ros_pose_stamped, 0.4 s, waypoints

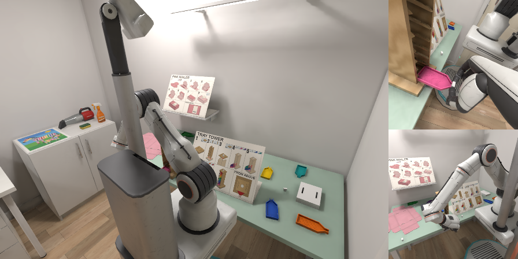R 144 430 838, 25 1 -97, 4 -100 0, 4, tips 25 48 154, 26 83 156, 9 64 89, -14 61 79, -31 59 72. Base. Camera -324 -359 1561, 66 62 -42, 66 -75 -5
pose: {position: {x: 0.1443, y: 0.4300, z: 0.8376}, orientation: {x: -0.992, y: -0.018, z: -0.126, w: 0.003}}
gripper: {position: 0.0038}
thumb: {thumb_x: 0.0253, thumb_y: 0.0484, thumb_z: 0.1544}
index: {index_x: 0.0259, index_y: 0.0827, index_z: 0.1562}
middle: {middle_x: 0.0093, middle_y: 0.0643, middle_z: 0.0887}
ring: {ring_x: -0.0143, ring_y: 0.0608, ring_z: 0.0789}
little: {little_x: -0.0312, little_y: 0.0593, little_z: 0.0716}
base: {forward: 0.0000, left: 0.0000, turn_left: 0.000}

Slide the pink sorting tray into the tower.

pose: {position: {x: 0.1830, y: 0.4315, z: 0.8369}, orientation: {x: -0.991, y: -0.014, z: -0.130, w: 0.001}}
gripper: {position: 0.0000}
thumb: {thumb_x: 0.0258, thumb_y: 0.0531, thumb_z: 0.1529}
index: {index_x: 0.0269, index_y: 0.0767, index_z: 0.1532}
middle: {middle_x: 0.0094, middle_y: 0.0638, middle_z: 0.0894}
ring: {ring_x: -0.0148, ring_y: 0.0605, ring_z: 0.0791}
little: {little_x: -0.0306, little_y: 0.0591, little_z: 0.0716}
